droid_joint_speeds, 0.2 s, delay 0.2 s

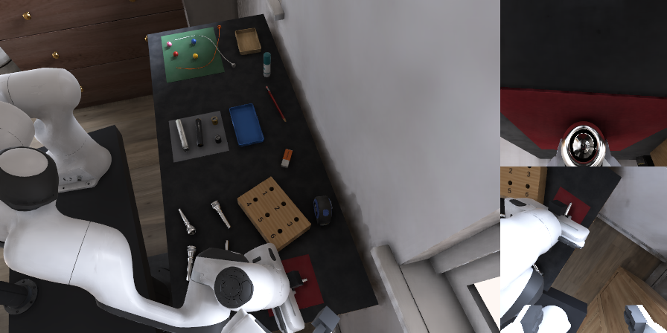R joints 37 -45 -40 156 -25 56 -188, 428 -369 1053, 12 12 -99, 43 -90 -6, 80. L joints 99 74 -57 84 51 37 35, 514 -238 799, 44 -2 -90, 4 100 0, 14. Camera 411 -332 1630, 14 47 -87, 94 -35 -4

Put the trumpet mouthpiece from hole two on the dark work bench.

[0.00, 0.00, 0.00, 0.00, 0.00, 0.00, 0.00, 0.00, 0.00, 0.00, 0.00, 0.00, 0.00, 0.00, 0.00, 0.50]
